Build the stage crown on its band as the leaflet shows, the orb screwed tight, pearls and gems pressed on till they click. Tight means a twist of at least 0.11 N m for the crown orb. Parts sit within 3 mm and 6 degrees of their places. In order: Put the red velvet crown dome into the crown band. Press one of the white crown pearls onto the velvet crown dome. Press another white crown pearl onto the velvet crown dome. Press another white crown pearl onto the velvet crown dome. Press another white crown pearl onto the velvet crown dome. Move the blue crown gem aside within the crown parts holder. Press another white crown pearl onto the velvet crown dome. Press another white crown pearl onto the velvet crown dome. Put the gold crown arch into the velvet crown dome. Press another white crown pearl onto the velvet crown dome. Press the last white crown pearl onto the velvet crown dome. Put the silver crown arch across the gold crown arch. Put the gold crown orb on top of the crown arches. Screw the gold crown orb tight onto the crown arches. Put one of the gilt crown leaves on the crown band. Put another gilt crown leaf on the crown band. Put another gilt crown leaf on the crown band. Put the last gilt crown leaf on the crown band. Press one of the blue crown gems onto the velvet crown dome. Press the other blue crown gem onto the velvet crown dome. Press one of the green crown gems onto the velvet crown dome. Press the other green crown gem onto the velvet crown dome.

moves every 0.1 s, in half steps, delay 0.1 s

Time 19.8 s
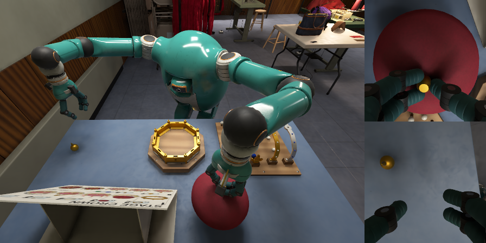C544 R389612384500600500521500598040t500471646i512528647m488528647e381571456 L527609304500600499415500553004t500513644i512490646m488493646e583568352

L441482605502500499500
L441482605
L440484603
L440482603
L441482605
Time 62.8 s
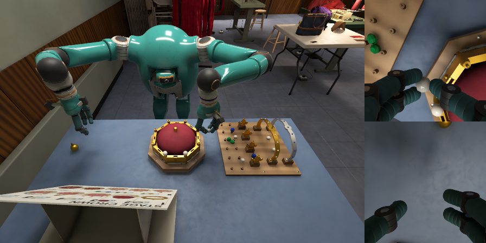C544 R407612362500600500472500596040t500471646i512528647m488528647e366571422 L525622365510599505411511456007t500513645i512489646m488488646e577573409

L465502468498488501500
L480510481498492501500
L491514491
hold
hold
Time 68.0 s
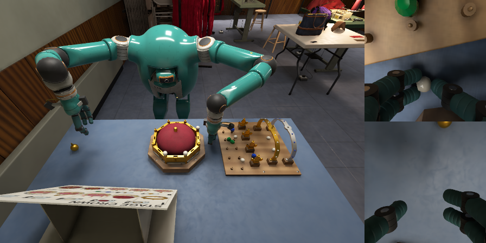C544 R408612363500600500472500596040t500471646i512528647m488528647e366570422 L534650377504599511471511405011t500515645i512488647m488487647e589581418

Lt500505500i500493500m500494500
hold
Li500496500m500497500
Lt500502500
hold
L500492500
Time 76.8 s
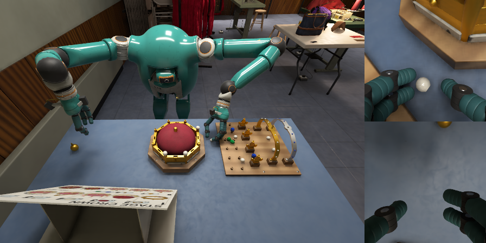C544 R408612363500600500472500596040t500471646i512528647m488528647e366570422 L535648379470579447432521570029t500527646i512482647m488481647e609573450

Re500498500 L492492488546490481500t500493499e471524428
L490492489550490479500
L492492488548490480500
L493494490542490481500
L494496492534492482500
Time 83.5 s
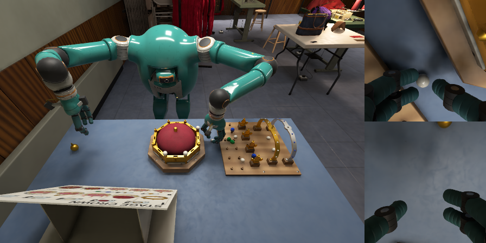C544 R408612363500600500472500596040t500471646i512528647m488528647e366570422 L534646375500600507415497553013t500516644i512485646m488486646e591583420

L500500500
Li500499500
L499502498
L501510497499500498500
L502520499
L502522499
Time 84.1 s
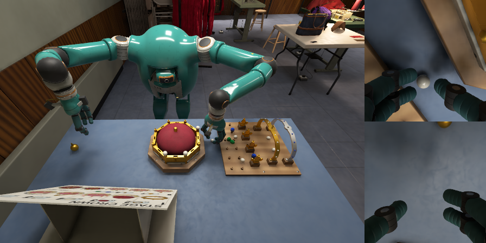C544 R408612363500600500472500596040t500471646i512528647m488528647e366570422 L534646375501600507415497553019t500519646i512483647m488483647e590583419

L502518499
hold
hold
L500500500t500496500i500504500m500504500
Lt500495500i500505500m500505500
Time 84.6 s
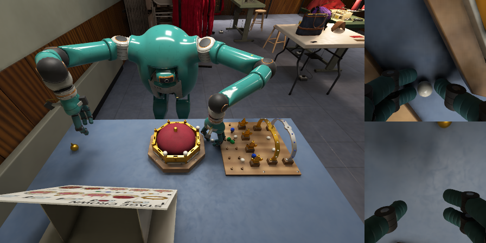C544 R408612363500600500472500596040t500471646i512528647m488528647e366570422 L534650375501600507415498553019t500519646i512483647m488483647e590585419

Lt500495500m500505500
Lt500495500i500505500m500505500
Lt500500499i500505500m500500499
Li500505500m500500499
Lt500501499i500505500
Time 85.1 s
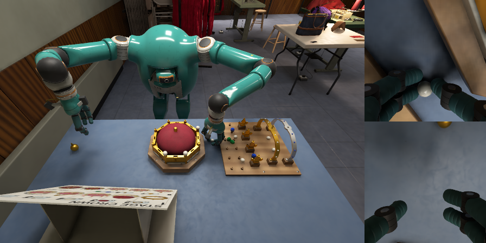C544 R408612363500600500472500596040t500471646i512528647m488528647e366570422 L534650375501600507415498553010t500515646i512490647m488485647e590585419

Li500505500
Lt500497499i500501499m500503499
Lt500496499i500500499
L500500500498500501500
L501498502490500502500m500503499
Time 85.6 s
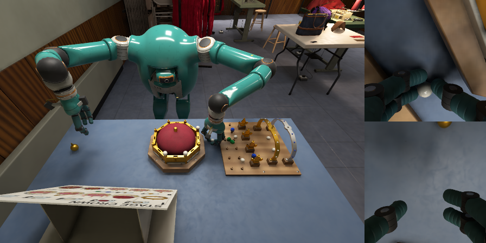C544 R408612363500600500472500596040t500471646i512528647m488528647e366570422 L534650375501600507415498553008t500515645i512494646m488485647e590585419

L500496504481500502500
L500496504476500505500
L502498504474500506500
L504500505471500505500
L503500505469500505500
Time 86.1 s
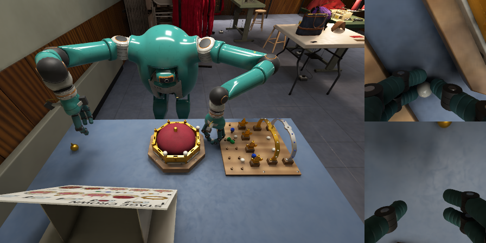C544 R408612363500600500472500596040t500471646i512528647m488528647e366570422 L534649375498599487415505553008t500514645i512493646m488485647e596583425

L500500504468500506500
L500500504469500505500
L503502505471500505500
L503502505472500506500
L502502504474500506500
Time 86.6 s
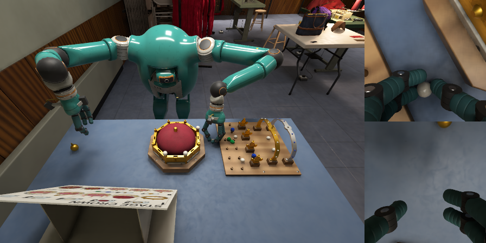C544 R408612363500600500472500596040t500471646i512528647m488528647e366570422 L534649376493591459415515550008t500514645i512493646m488485647e602580435

L501502502478500504500i500501500m500504499
L499502503486500502500
hold
L500502500
Lt500497499
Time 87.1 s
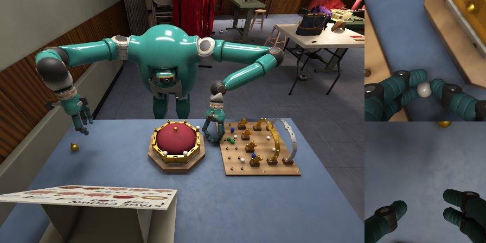C544 R408612363500600500472500596040t500471646i512528647m488528647e366570422 L534649376490584447414519547007t500514645i512494646m488485647e605580440

hold
Lm500505499
Lt500499500m500502500
Lt500501500m500501500
Lt500502500i500498500m500498500
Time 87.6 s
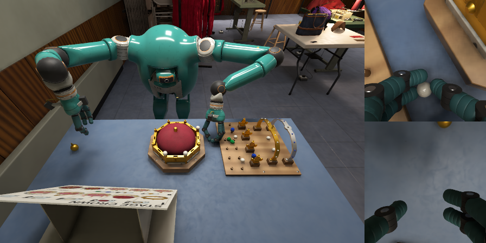C544 R408612363500600500472500596040t500471646i512528647m488528647e366570422 L534650376490584447414519547007t500514645i512494646m488485647e605580440

Lt500503500i500497500m500497500
Lt500504500i500495500m500496500
hold
Lt500504500m500500499
Li500499500
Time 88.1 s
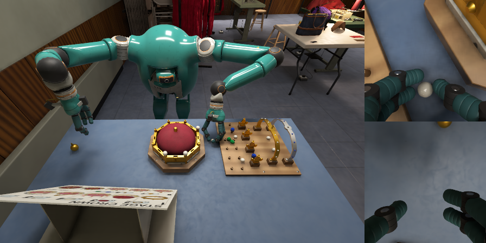C544 R408612363500600500472500596040t500471646i512528647m488528647e366570422 L534650376490584447414519547014t500517645i512490646m488481647e605580440

L500496504t500503501m500501500
L502486510t500503501
L502480510500502500500t500501500i500497500
L502480510503502501500t500499500i500494500
L501486506t500498500i500494501
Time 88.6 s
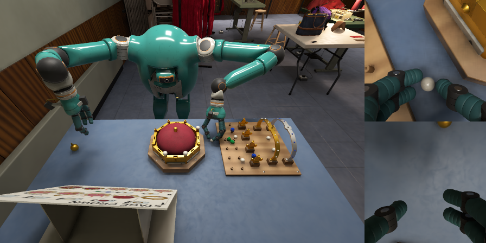C544 R408612363500600500472500596040t500471646i512528647m488528647e366570422 L535647378490585448414519548018t500520645i512488646m488482647e606578441

hold
L500498500
hold
Li500499500
L500498500504502498500t500502500i500497500m500498500
L499496498510508493500
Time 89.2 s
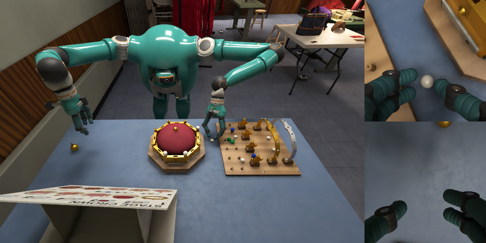C544 R408612363500600500472500596040t500471646i512528647m488528647e366570422 L535645379489585449415518549018t500518645i512483647m488482647e606577442

L500492496518518487500
L498490492529526482500
L496488491537532480500
L496488491543538480500e467504445
L496490491541538483500
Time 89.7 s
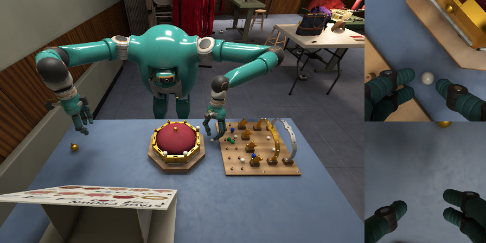C544 R408612363500600500472500596040t500471646i512528647m488528647e366570422 L535643378494596473430515570023t500520645i512481647m488480647e602577435

L497492493534532488500
L498496496525524493500
L498498496518516496500
L499500498510508498500
hold
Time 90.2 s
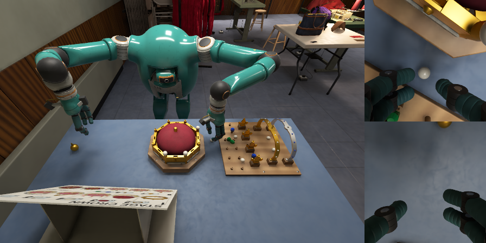C544 R408612363500600500472500596040t500471646i512528647m488528647e366570422 L534642377499600499450500587023t500520645i512481647m488480647e594579424

hold
L500512500500500500500
L500524500
L502532499
L502534499
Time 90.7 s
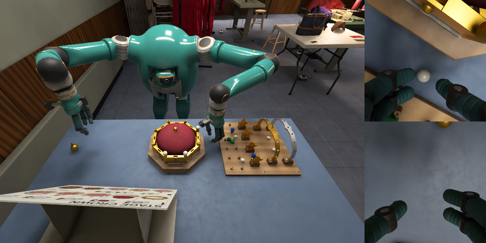C544 R408612363500600500472500596040t500471646i512528647m488528647e366570422 L534645377500600500450500587023t500520645i512481647m488480647e594581423

L500528500
L498518501
L500510500
hold
hold
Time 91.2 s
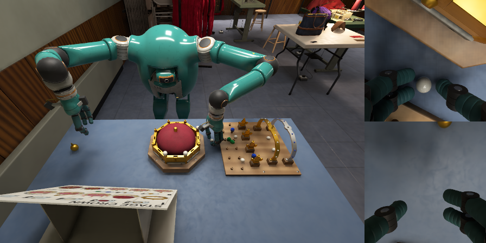C544 R407612363500600500472500596040t500471646i512528647m488528647e366570422 L534650377500600500450500587022t500520645i512481647m488481647e593583423

Lt500497500i500504500m500504500
Lt500496500i500505500m500505500
Lt500496500m500505500
Lt500496500i500505500m500505500
Lt500496500i500505500m500505500
Lt500496500i500505500m500505500
Lt500501500i500505500m500505500
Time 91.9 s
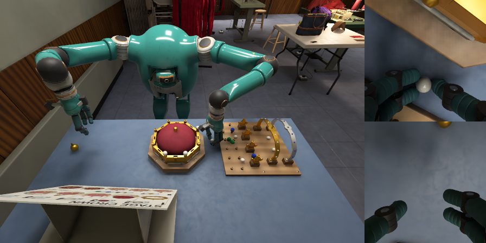C544 R408612363500600500472500596040t500471646i512528647m488528647e366570422 L534650377500600500450500587011t500515645i512487647m488487647e593583423

Lt500498499i500502499m500502499
Lt500494498i500504498m500504498
Lt500488496i500506497m500506497
Lt500488495i500507497
Li500508497m500507497
Lt500490496m500508497
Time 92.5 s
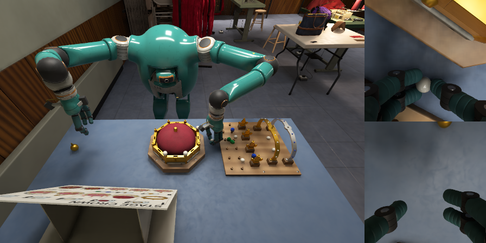C544 R408612363500600500472500596040t500471646i512528647m488528647e366570422 L534650377500600500450500587007t500513645i512489646m488489646e593583423

hold
hold
L500486500
L500468500
L497448499
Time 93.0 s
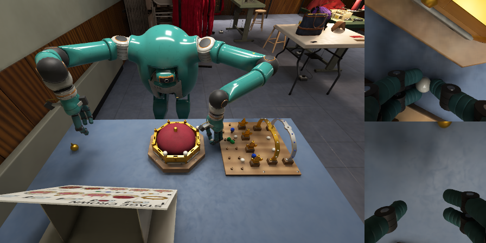C544 R408612363500600500472500596040t500471646i512528647m488528647e366570422 L534649377500600500450500587006t500513645i512489646m488489646e593583423

L493434503500498500500
L484424508500492500500
L474422510502488499500e485468487
L459430517502482499500e481470482
L445440524500474500500
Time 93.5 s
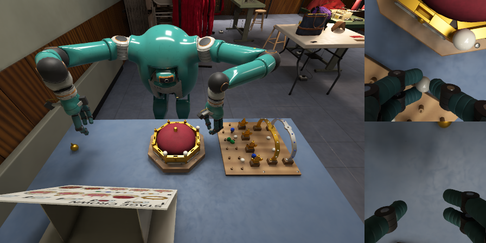C544 R408612363500600500472500596040t500471646i512528647m488528647e366570422 L531632378500600500446500584006t500513645i512489646m488489646e592576422

L428454529500466500500
L417470535502460499500
L419482534502462499500
L429492531500466500500
L447502523500474500500
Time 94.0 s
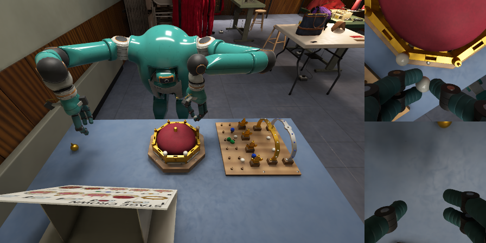C544 R407612363500600500472500596040t500471646i512528647m488528647e366570422 L512620387500600500423500564006t500513645i512489646m488489646e581572413

L463508515500482500500
L480512509500490500500
L491514504500496500500
L498510501
L500504500
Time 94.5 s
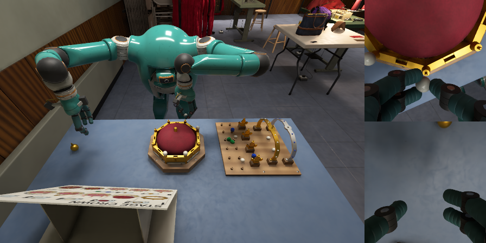C544 R408612363500600500472500596040t500471646i512528647m488528647e366570422 L503622391500600500414500551006t500513645i512489646m488489646e575573408

hold
hold
L500502500
L498508501
L498512501e500498500
L499512503
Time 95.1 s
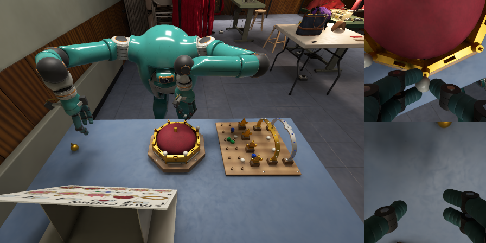C544 R408612363500600500472500596040t500471646i512528647m488528647e366570422 L503624391500600500414500551006t500513645i512489646m488489646e575574408

L499510503
L499510503
L498510501
L500510500
L500508500
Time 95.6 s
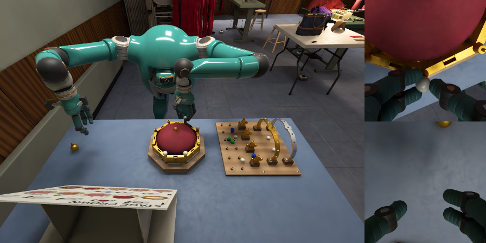C544 R408612363500600500472500596040t500471646i512528647m488528647e366570422 L502627391500600500414500551006t500513645i512489646m488489646e575574408

L500508500
L500508500
L500506500
L500506500
L500508500
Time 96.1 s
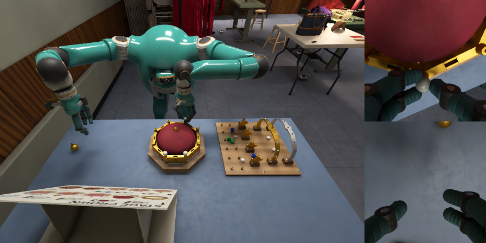C544 R408612363500600500472500596040t500471646i512528647m488528647e366570422 L502629391500600500414500551006t500513645i512489646m488489646e575576408

hold
L500500500
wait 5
Lt500495498i500504498m500504498
Lt500501500i500501500m500501500
Lt500502500i500498500m500498500
Lt500503500i500497500m500497500
Lt500503500i500496500m500496500
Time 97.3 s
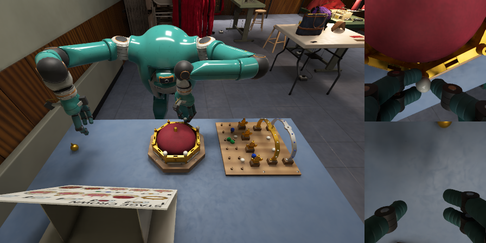C544 R408612363500600500472500596040t500471646i512528647m488528647e366570422 L502629391500600500414500551010t500515645i512488646m488488647e575576408

Lt500505500i500494500m500493500
Li500494500m500493500
Li500496500m500496500
hold
hold
L500490500t500501500i500499500m500499500
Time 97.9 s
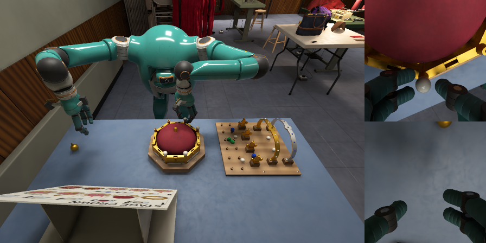C544 R408612363500600500472500596040t500471646i512528647m488528647e366570422 L502629391500600500414500551022t500520645i512481646m488481647e575576408

L502476499500498500500
L511470499500496500500
L528478498500492500500
L554492497500486500500
L580502496500480500500
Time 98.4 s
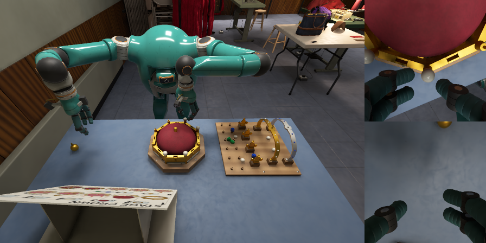C544 R407612363500600500472500596040t500471646i512528647m488528647e366570422 L505624391500600500413500548023t500521645i512480646m488480647e577573410

L598510496500474500500
L611518497500470500500
L616522497500470500500
L617522496500470500500
L612522494500470500500e550478583
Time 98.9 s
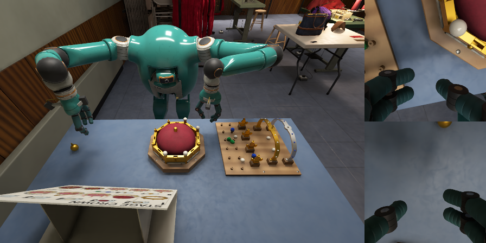C544 R408612363500600500472500596040t500471646i512528647m488528647e366570422 L532627390500600500403500526023t500521645i512480646m488480647e597572428

L599524495500474500500e534478568
L582524497499478498500
L563524497499484498500
L543522498500490500500
L523518498500494500500
